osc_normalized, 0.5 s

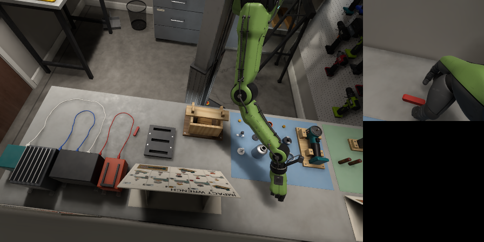R 572 -496 48, 38 13 -92, 34 -94 1, 34, tips 15 13 124, 15 81 125, 6 44 74, -10 41 66. Base. Camera 212 -894 940, -21 42 -88, 82 56 7

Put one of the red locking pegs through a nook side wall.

[0.006, 0.000, -0.137, 0.020, -0.032, 0.015, 0.51, 0.000, 0.051, 0.000, 0.000, -0.049, 0.000, 0.000, 0.000, 0.000, 0.000, 0.000, 0.000, 0.000, 0.000, 0.000]
